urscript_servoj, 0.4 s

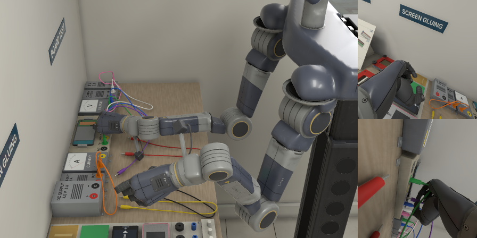R joints -28 27 16 67 -76 -52 3, 636 -237 59, 24 -89 -38, 97 22 9, 0, tips 18 35 106, 19 56 108, 7 45 63, -10 43 56, -22 42 51. L joints 26 26 8 117 34 -90 40, 513 296 243, 50 -63 -59, -78 -62 0, 14, tips 17 -27 106, 17 -68 108, 6 -44 74, -10 -40 66, -21 -39 60. Torso joints 614. Base. Camera 430 1170 999, -3 -83 -55, -100 3 1
servoj([-0.4834, 0.4727, 0.2778, 1.1610, -1.3347, -0.9109, 0.0535]) # right
rq_move(254) # right
set_thumb([0.018, 0.035, 0.106]) # right
set_index([0.019, 0.056, 0.108]) # right
set_middle([0.007, 0.045, 0.063]) # right
set_ring([-0.010, 0.043, 0.056]) # right
set_little([-0.022, 0.042, 0.051]) # right
servoj([0.4603, 0.4496, 0.1389, 2.0377, 0.5980, -1.5724, 0.6935]) # left
rq_move(217) # left
set_thumb([0.017, -0.027, 0.106]) # left
set_index([0.017, -0.068, 0.108]) # left
set_middle([0.006, -0.044, 0.074]) # left
set_ring([-0.010, -0.040, 0.066]) # left
set_little([-0.021, -0.039, 0.060]) # left
set_torso([0.614])
set_base([0.000, 0.000, 0.0000])

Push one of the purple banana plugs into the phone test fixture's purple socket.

servoj([-0.4787, 0.4767, 0.2754, 1.1420, -1.3421, -0.9080, 0.0583]) # right
rq_move(255) # right
set_thumb([0.019, 0.048, 0.100]) # right
set_index([0.021, 0.045, 0.100]) # right
servoj([0.4596, 0.4510, 0.1382, 2.0354, 0.5968, -1.5718, 0.6939]) # left
set_thumb([0.016, -0.027, 0.107]) # left
set_index([0.018, -0.068, 0.108]) # left
set_base([0.000, 0.000, 0.0003])
